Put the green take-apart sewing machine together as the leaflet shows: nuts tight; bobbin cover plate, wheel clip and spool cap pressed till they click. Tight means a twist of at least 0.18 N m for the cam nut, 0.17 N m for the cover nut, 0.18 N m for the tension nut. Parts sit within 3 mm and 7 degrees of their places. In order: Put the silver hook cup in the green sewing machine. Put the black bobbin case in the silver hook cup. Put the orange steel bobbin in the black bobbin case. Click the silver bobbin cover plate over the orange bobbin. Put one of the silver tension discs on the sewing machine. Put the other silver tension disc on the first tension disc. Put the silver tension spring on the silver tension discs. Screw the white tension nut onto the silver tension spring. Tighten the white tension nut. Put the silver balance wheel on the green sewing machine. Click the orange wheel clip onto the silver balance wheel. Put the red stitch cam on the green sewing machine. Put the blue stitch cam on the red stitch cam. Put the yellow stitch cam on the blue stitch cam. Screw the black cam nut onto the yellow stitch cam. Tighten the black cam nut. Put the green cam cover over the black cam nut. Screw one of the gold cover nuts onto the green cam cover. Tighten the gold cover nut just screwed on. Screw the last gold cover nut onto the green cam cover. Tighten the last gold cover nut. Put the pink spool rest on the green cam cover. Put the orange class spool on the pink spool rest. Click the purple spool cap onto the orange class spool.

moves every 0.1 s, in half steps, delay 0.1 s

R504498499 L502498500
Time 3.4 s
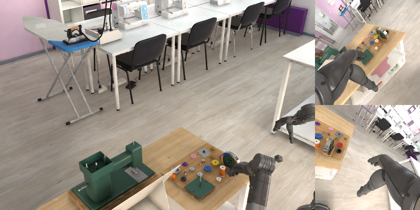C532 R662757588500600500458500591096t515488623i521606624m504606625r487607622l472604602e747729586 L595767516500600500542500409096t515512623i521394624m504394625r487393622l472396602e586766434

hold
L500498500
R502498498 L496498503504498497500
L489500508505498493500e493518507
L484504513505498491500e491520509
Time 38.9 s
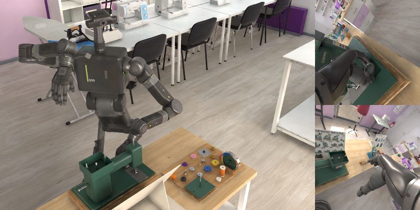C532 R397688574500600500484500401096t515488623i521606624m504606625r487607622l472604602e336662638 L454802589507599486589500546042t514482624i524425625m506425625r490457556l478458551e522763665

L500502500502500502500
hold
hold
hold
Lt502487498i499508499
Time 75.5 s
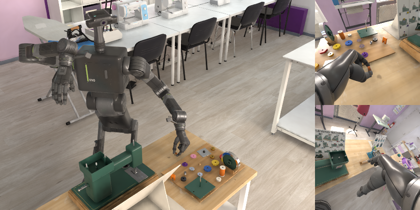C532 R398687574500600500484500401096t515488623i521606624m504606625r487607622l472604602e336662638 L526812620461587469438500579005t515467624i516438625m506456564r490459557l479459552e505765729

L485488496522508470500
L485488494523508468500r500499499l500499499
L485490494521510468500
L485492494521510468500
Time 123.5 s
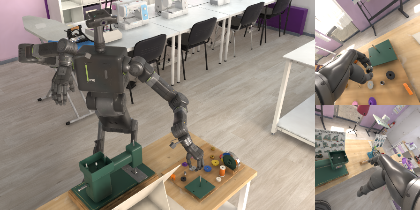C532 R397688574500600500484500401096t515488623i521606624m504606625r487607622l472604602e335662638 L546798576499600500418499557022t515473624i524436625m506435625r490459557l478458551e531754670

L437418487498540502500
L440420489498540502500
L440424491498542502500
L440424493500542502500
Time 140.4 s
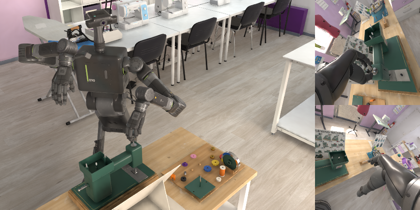C532 R397688574500600500484500401096t515488623i521606624m504606625r487607622l472604602e335661638 L469746574499600500543500591023t515473624i524436626m506435625r490457556l478459551e524743641

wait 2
L498500502
L498504502
L498506502500500498500
L500506502
L498506502
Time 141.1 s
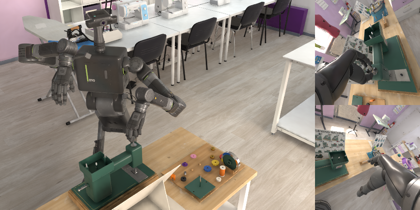C532 R397688574500600500484500401096t515488623i521606624m504606625r487607622l472604602e335661638 L469747574500600500542500591023t515473624i524436626m506435625r490457556l478459551e524744641

L498506502
L498508502
L498508502
L498508502
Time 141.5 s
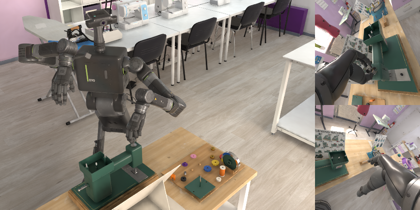C532 R397688574500600500484500401096t515488623i521606624m504606625r487607622l472604602e335661638 L469749574500600500543500591023t515473624i524436626m506435625r490457556l478459551e524744642

L498508502
L498508502
L498508502
L498508502
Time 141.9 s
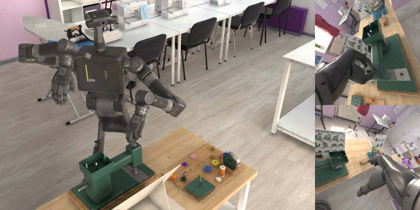C532 R397688574500600500484500401096t515488623i521606624m504606625r487607622l472604602e335661638 L469751573500600500543500590023t515473624i524436626m506435625r490457556l478459551e525745643

L498508502
L498508502
L498508502
L499508504t502492499
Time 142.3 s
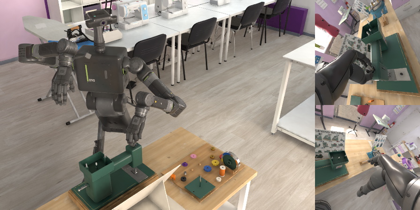C532 R397688574500600500484500401096t515488623i521606624m504606625r487607622l472604602e335661638 L469754573500600500543500591023t515473624i524436626m506435625r490457556l478459551e525746644

L499508504
L498506502
hold
Lt502491498m500502499
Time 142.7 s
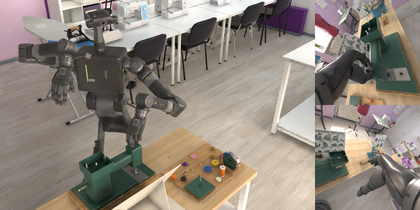C532 R397688574500600500484500401096t515488623i521606624m504606625r487607622l472604602e335661638 L469756573500600500543500591023t515473624i524436626m506435625r490457556l478459551e525747645

Li498507498
Li498508498
Lt501492498i499507498
Lt500497499i500503499m500501500
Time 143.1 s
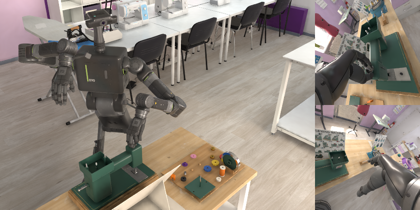C532 R397688574500600500484500401096t515488623i521606624m504606625r487607622l472604602e335661638 L469756573500600500543500591023t516473624i523436626m506436625r490457556l478459551e525747645

Lt500501500i501500500m500499500
Lt500501500i500499500
Lt500502500i500498500m500498500
Lt500502500i500497500m500497500
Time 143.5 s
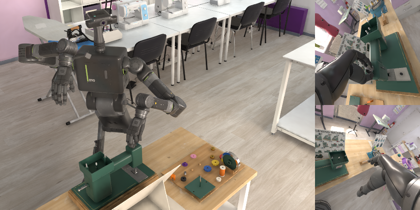C532 R397688574500600500484500401096t515488623i521606624m504606625r487607622l472604602e335661638 L469756573500600500543500591025t516475624i524435626m506435625r490457556l478459551e525747645

Lt500504500i500495500m500495500
Lt500504500i500493500m500494500r500502504l501502503
Lt500503500r500501504l501502506
Lr500502507l500501504
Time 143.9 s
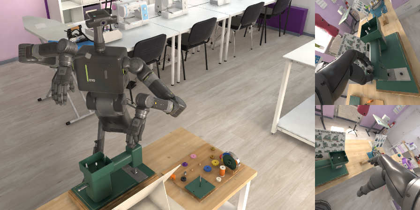C532 R397688574500600500484500401096t515488623i521606624m504606625r487607622l472604602e335661638 L469756573500600500543500591033t515478624i524430626m506430625r490458557l478459552e525747645

Li500500499l500500502
Lr500501505l500500502
Lr500500502
Lr500500502
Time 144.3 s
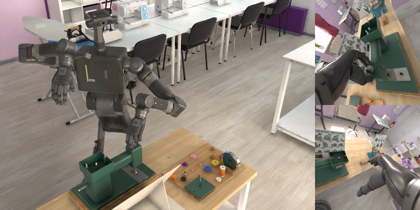C532 R397688574500600500484500401096t515488623i521606624m504606625r487607622l472604602e335661638 L469756573500600500543500591037t515480624i524428625m506428625r490460564l478460556e525747645

Ll500500502
L498490502
L498482502
L498472502l501500501
L497466505
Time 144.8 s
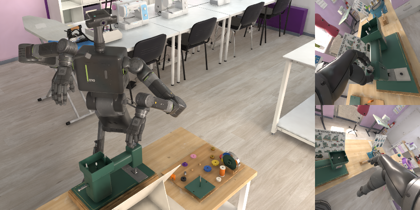C532 R397688574500600500484500401096t515488623i521606624m504606625r487607622l472604602e335661638 L469755573500600500542500591037t515480624i524428625m506428625r490460566l478461559e525746644

L499464504
L498466502
L498476502
hold
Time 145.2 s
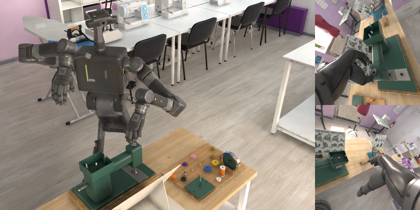C532 R397688574500600500484500401096t515488623i521606624m504606625r487607622l472604602e335661638 L469748574500600500542500591037t515480624i524428625m506428625r490460566l479461560e525744642

L498496502
L498496502
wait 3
L512490498500496500500t500496500i500503500m500504500
L529482493498492500500t500495500i500504500
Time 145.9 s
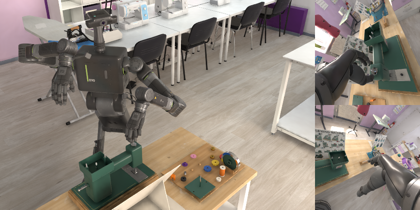C532 R397688574500600500484500401096t515488623i521606624m504606625r487607622l472604602e335661638 L469747574500600500543500591037t515480624i524428625m506428625r490460566l479461560e524743641

L553478492498486500500m500504500
L570484495498480500500t500496500i500504500m500504500
L587500501496470501500t499500500i500499500m500499500
L594520508496464503500t500496499i499501500m500502500r500500499l500500499
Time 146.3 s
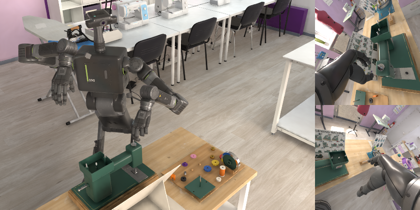C532 R397688574500600500484500401096t515488623i521606624m504606625r487607622l472604602e335661638 L479744572500600499534501594028t515475624i524432625m506432625r490460566l479461560e528740644

L591538514496462503500t500499500i500501500r500500501l500501500e538510575
L584550517496460501500t500498500i500501500m500501500r499500500l500501500e528518575
L572556519496460501500t500495499i500502500m500502499r500500499l500500499e517524570
L564558521498460500500t500499500m500501500r499500500l500499500
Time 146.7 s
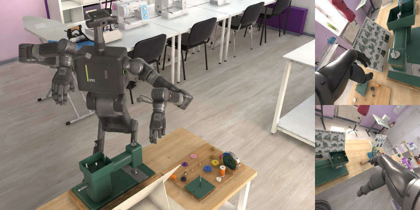C532 R398688574500600500484500401096t515488623i521606624m504606625r487607622l472604602e335662638 L497751574498600496509504600024t515473624i524433625m506434625r490460566l479461559e536742658

L560562521498460502500t500499500i499500500r501500500
L558564519500458500500t500496500i500502500m500502500r500500499l500500499
L555564518500458500500t500501500i500499500m500499500r500500501l500500501
L553564516502460500500t500496499i500502499m500502499r500500499l500500499
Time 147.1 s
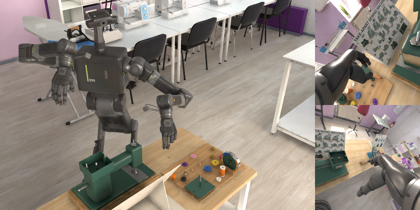C532 R397688574500600500484500401096t515488623i521606624m504606625r487607622l472604602e335662638 L510763577498600495481505598021t515470624i523434625m506435625r490460566l479461559e536748670

L551568516502460502500t500503501i500500501m500499501r500500501l500500501
L553570516504460501500i500501501
L553572514504460499500m500499501
L554576512504460497500
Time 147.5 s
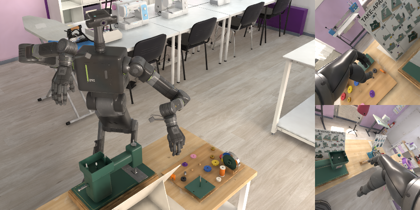C532 R397688574500600500484500401096t515488623i521606624m504606625r487607622l472604602e335662638 L521777580498600496455503589021t515470624i524434626m506435625r490460566l478461559e533754676

L554584512504460499500
L552588510506462499500
L541584506504468497500
L529574504504476497500
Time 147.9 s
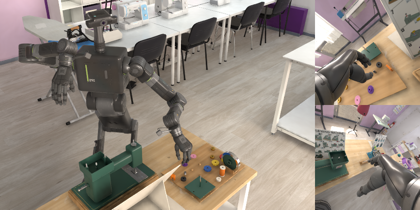C532 R397688574500600500484500401096t515488623i521606624m504606625r487607622l472604602e335662638 L532794582499600499432500573022t515471625i523435626m506435626r490460566l478461560e528760678

L514558502502486498500
L504542501500492498500
L498520502
L498506502
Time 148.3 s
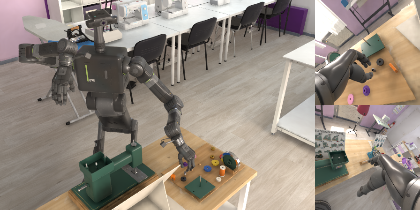C532 R397688574500600500484500401096t515488623i521606624m504606625r487607622l472604602e335662638 L536807583500600500424500565022t515471625i523435626m506435626r490460566l478461560e523764678

L500498502500500500500
hold
L498496500
hold
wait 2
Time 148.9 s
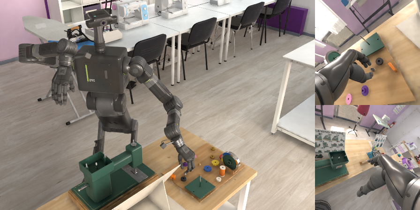C532 R397688574500600500484500401096t515488623i521606624m504606625r487607622l472604602e335662638 L536808583500600500423500564022t515471625i523435626m506435626r490460566l478461560e523765678

hold
L498504500
L498512498
L498518498
L498518500
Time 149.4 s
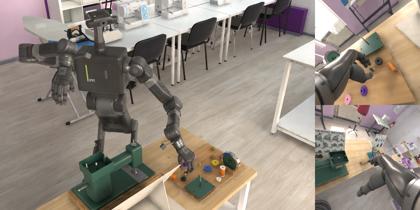C532 R397688574500600500484500401096t515488623i521606624m504606625r487607622l472604602e335662638 L536810582500600500423500564022t515471625i523435626m506435626r490460566l478461560e523765678

L498516502
L498514502e502498502
hold
hold
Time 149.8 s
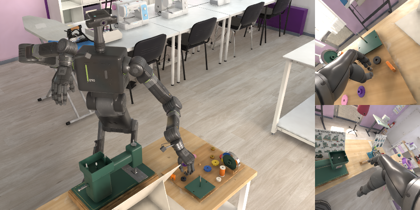C532 R397688574500600500484500401096t515488623i521606624m504606625r487607622l472604602e335662638 L536813582500600500424500564022t515471625i523435626m506435626r490460566l478461560e522766678

hold
Lt500496500i500504500m500503500
Lt500494500i500506500m500505500
Lt500494500i500506500m500505500
Lt500494500i500507500m500506500
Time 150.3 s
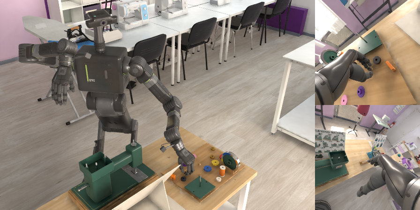C532 R397688574500600500484500401096t515488623i521606624m504606625r487607622l472604602e335662638 L536814582500600500424500564014t515467625i524439626m506438626r490460566l478461560e522765678

Lt500495500i500507500m500506500
Lt500495500i500507500m500506500
Lt500498499i500503499m500501499
Lt500493498i499504498m500502498r500500499
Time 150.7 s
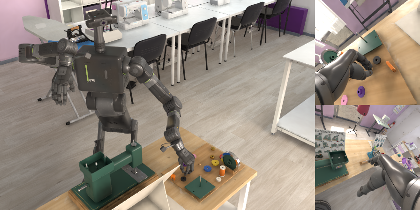C532 R397688574500600500484500401096t515488623i521606624m504606625r487607622l472604602e335662638 L536813582500600500423500564006t515464625i524445627m506443626r490460566l478461560e522765678

Lt501489496i499505497m500504497r500500497l501500498
Lt502486495i498506497m500506497
Lr500500497l501499497
Li498507498r500500497
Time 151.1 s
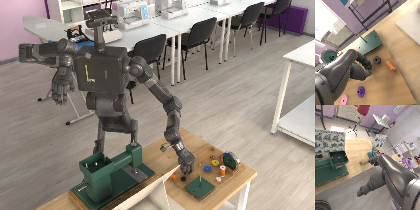C532 R397688574500600500484500401096t515488623i521606624m504606625r487607622l472604602e335662638 L536814582500600500423500564004t515463624i524445626m507443625r490460564l479461558e522765678

Lr500500497l501500498
Lr500500497l500500498
hold
Lr500499497l500500498
L498488500
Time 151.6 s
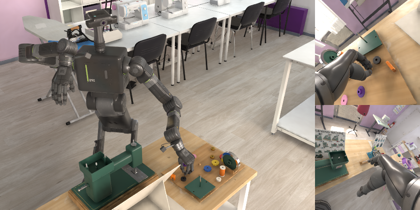C532 R397688574500600500484500401096t515488623i521606624m504606625r487607622l472604602e335662638 L536814582500600500423500564004t515462624i524445626m507443625r490460560l479460555e522765678

L496472501500502500500r500499498l500499498
L486450500500506500500
L470434503500516500500r499499498l500499498
L458420500502526498500
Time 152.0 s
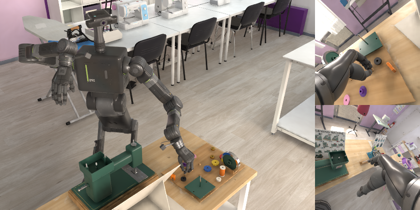C532 R397688574500600500484500401096t515488623i521606624m504606625r487607622l472604602e335662638 L535809582500600500424500566004t515462624i524445626m507443625r490459558l478459553e523764678

L449410500502534498500
L449404498504538499500t503488496r500498499l500499499
L449406498504540499500
L453408497502540500500
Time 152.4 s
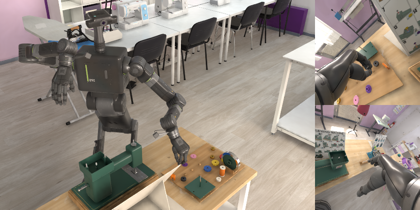C532 R397688574500600500484500401096t515488623i521606624m504606625r487607622l472604602e335662638 L526792582501600501440500580004t515462624i524445626m507443625r490458556l478459551e529759677

L453412495502542500500
L453414495502542502500e530456473
L452416493502542502500
L452420493502542502500
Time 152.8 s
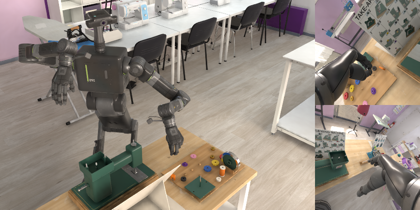C532 R397688574500600500484500401096t515488623i521606624m504606625r487607622l472604602e335662638 L517775581502600502465499594004t516462624i524445626m507443625r490457556l478458551e534752673

L448420492500542502500
L442422491500540502500
L436426490500540502500
L427428487500542502500
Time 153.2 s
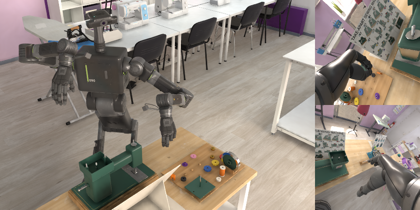C532 R398687574500600500484500401096t515488623i521606624m504606625r487607622l472604602e336662638 L507760579502600503493498600004t516462624i524445626m507443625r490457556l478458551e538744665

L417436486499542504500
L405444486499540504500
L395456488499538504500
L395470490498534502500
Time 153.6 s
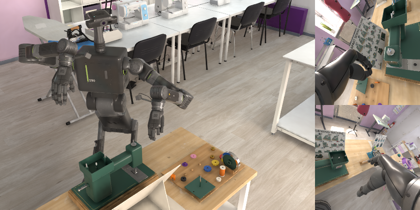C532 R397688574500600500484500401096t515488623i521606624m504606625r487607622l472604602e336662638 L491747576502600502521498598004t516462624i524445626m507443625r490457556l478458551e535740652

L404482493496528503500
L426494495498520502500
L449504498498512502500
L472508500
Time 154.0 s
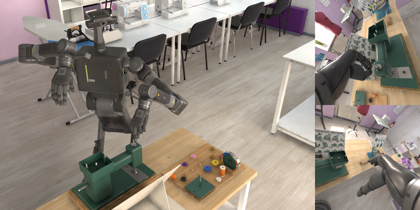C532 R397688574500600500484500401096t515488623i521606624m504606625r487607622l472604602e336662638 L473743574501600500540499592004t516462624i524445626m507443625r490457556l478458551e526741641

L486504502
hold
hold
hold
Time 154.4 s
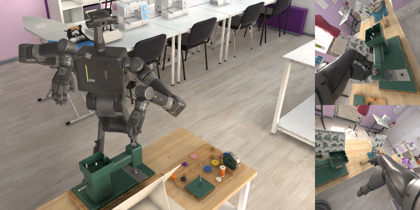C532 R398688574500600500484500401096t515488623i521606624m504606625r487607622l472604602e336662638 L469745573500600500542500591004t516462624i524445626m507443625r490457556l478458551e524742639

hold
Li498508497m499506498
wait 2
L499500504
L499504506
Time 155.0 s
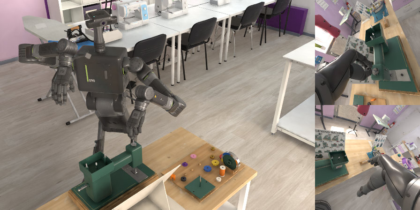C532 R397688574500600500484500401096t515488623i521606624m504606625r487607622l472604602e336662638 L469745573500600500542500591003t516462624i524445626m506443625r490457556l478458551e524742639

L497508507
L497508505
L498506502
L498506502
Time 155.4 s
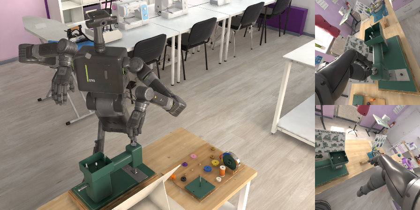C532 R397688574500600500484500401096t515488623i521606624m504606625r487607622l472604602e336662638 L469746574500600500542500591003t516462624i524445626m506444625r490457556l478458551e525743641

L498506502
L498508502
L498508502
L498510502
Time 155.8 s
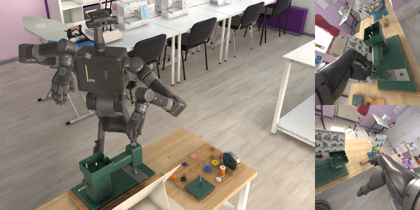C532 R397688574500600500484500401096t515488623i521606624m504606625r487607622l472604602e336662638 L469748574500600500542500591003t516462624i524445626m506444625r490457556l478458551e525744641

L498510502
L498510502
L498510502t501489497i498508497m500505498
L498510502
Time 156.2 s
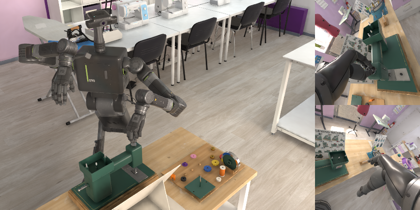C532 R397688574500600500484500401096t515488623i521606624m504606625r487607622l472604602e336662638 L469751574500600500542500591003t516462624i524445626m506444625r490457556l478458551e525745643

L498510502
L498510502
L498508502
L498504502
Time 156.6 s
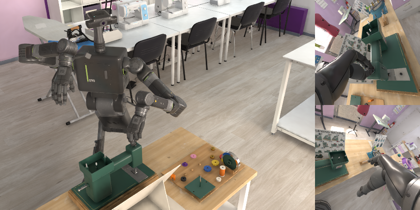C532 R397688574500600500484500401096t515488623i521606624m504606625r487607622l472604602e336662638 L469753574500600500542500591003t515463625i524445626m506443625r490457556l478458551e525746644

hold
hold
hold
Lt501494498i499504499m500502499
Lt500501500i500501500m500501500
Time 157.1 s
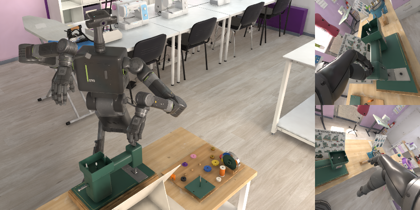C532 R397688574500600500484500401096t515488623i521606624m504606625r487607622l472604602e336662638 L469754574500600500542500591003t515463625i524445626m506443625r490457556l478458551e525746644

Li500499500m500499500
Lt500501500i500498500m500498500
Lt500501500i500497500m500497500
Lt500502500i500497500m500497500
